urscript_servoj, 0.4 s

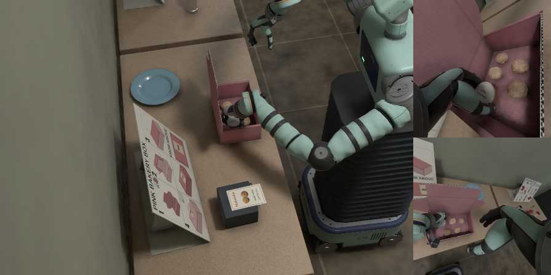R joints 141 47 -98 93 -103 107 -97, 471 -38 351, -5 27 -96, 69 -68 -23, 53, tips 12 6 105, 18 73 105, 3 72 105. L joints 68 34 -50 85 82 -80 46, 576 40 56, -10 -2 -99, -81 58 7, 40, tips 14 -13 104, 18 -66 105, 3 -65 105. Torso joints 242. Base. Camera 715 1206 1496, -2 -61 -79, -99 10 -6
servoj([2.4624, 0.8128, -1.7175, 1.6227, -1.8041, 1.8679, -1.6915]) # right
rq_move(86) # right
set_thumb([0.012, 0.006, 0.105]) # right
set_index([0.018, 0.073, 0.105]) # right
set_middle([0.003, 0.072, 0.105]) # right
servoj([1.1876, 0.5995, -0.8813, 1.4777, 1.4245, -1.3993, 0.7944]) # left
rq_move(129) # left
set_thumb([0.014, -0.013, 0.104]) # left
set_index([0.018, -0.066, 0.105]) # left
set_middle([0.003, -0.065, 0.105]) # left
set_torso([0.242])
set_base([0.000, 0.000, 0.0000])

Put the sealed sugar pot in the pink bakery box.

rq_move(85) # right
set_index([0.017, 0.073, 0.106]) # right
servoj([1.1387, 0.5711, -0.8942, 1.4391, 1.3536, -1.3278, 0.7471]) # left
rq_move(176) # left
set_thumb([0.014, -0.023, 0.103]) # left
set_index([0.018, -0.058, 0.104]) # left
set_middle([0.003, -0.062, 0.105]) # left
set_base([0.000, 0.000, -0.0002])
